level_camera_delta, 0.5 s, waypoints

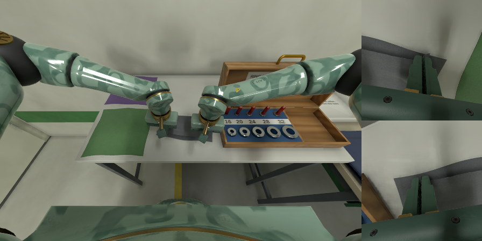R 93 454 243, -1 100 -1, -99 0 11, 3. L -69 454 263, -1 100 -1, -99 -1 12, 2. Base. Head 0 54. Camera 479, 0 81 58, 100 0 0

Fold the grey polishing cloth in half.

R499504491500500500499 L498504491500500500499 B500500500 E500500
